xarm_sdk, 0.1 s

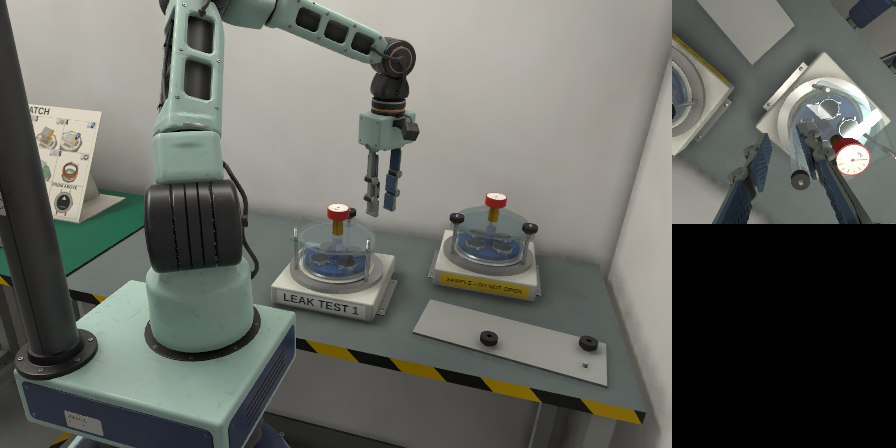R 487 -141 1043, 0 1 -100, -84 54 0, 37. Base. Camera -475 -323 1437, 87 25 -41, 29 -96 3
arm.set_servo_cartesian([487.5, -141.4, 1043.0, -179.9, 0.4, -122.9])
arm.set_gripper_position(225)
base.move(0.0, 0.0, 0.0)

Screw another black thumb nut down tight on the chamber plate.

arm.set_servo_cartesian([468.4, -174.4, 1038.0, -179.9, -0.1, -113.9])
arm.set_gripper_position(244)
base.move(-0.1, -0.1, 0.0)
